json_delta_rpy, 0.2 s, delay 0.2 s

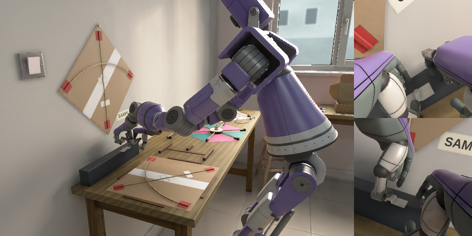R 648 76 67, 32 47 -82, 91 8 40, 29, tips 16 16 107, 16 78 107, 6 44 74, -10 40 66. L 654 124 86, 0 0 -100, -100 -6 0, 23, tips 16 -20 107, 16 -73 108, 6 -44 74, -10 -40 66. Base. Camera -157 1078 561, 46 -85 -27, -88 -47 -2

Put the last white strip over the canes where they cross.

{"right": {"position": {"x": 2.3, "y": 3.5, "z": -0.9}, "grip": 0.31}, "left": {"position": {"x": -1.0, "y": -0.2, "z": -4.1}}}
